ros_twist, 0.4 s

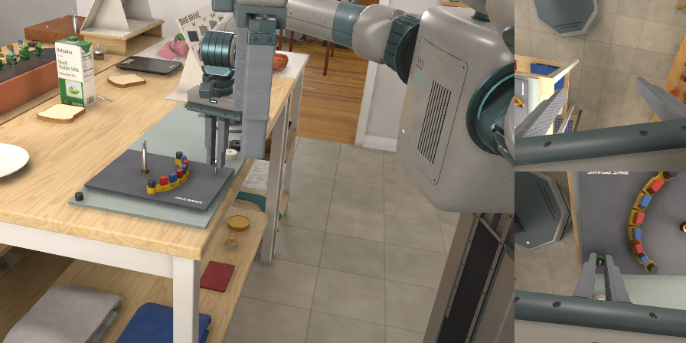R 474 -267 53, 0 0 -100, 88 -47 0, 15. L 459 243 353, 0 0 -100, 0 100 0, 128. Base. Camera 514 784 565, -12 -88 -45, -99 9 7

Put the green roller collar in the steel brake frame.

right_twist: {linear: {x: 0.000, y: 0.000, z: -0.025}, angular: {x: 0.01, y: -0.01, z: 0.00}}
right_gripper: {position: 0.000}
left_twist: {linear: {x: 0.000, y: 0.000, z: 0.000}, angular: {x: 0.00, y: 0.00, z: 0.00}}
left_gripper: {position: 0.128}
cmd_vel: {linear: {x: 0.000, y: 0.000}, angular: {z: 0.000}}
